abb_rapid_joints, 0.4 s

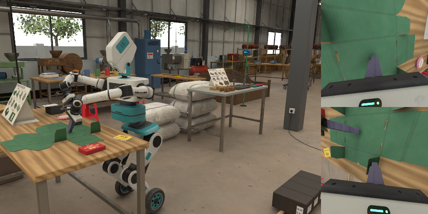R joints 114 55 -113 109 -58 61 -136, 434 -140 61, 0 48 -88, 0 -88 -48, 0. L joints 100 22 -109 72 -52 57 -142, 558 5 17, 1 -51 -86, 0 -86 51, 0. Torso joints 227. Base. Camera 1410 1633 556, -72 -67 -21, -68 73 0
T_ROB_R: MoveAbsJ [113.7,54.6,-113.1,109.0,-58.2,61.0,-135.5], vmax, fine, tool0;
T_ROB_R: g_MoveTo 0.0;
T_ROB_L: MoveAbsJ [99.9,21.7,-109.3,71.6,-52.2,57.3,-142.3], vmax, fine, tool0;
T_ROB_L: g_MoveTo 0.0;
Set_torso [226.5];
Set_base [0.0,0.0,0.0];

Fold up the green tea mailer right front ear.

T_ROB_R: MoveAbsJ [117.5,36.7,-117.0,106.9,-64.8,63.6,-119.8], vmax, fine, tool0;
T_ROB_R: g_MoveTo 0.2;
T_ROB_L: MoveAbsJ [99.2,21.2,-109.7,71.2,-52.3,57.1,-142.4], vmax, fine, tool0;
Set_base [0.0,-0.1,0.0];
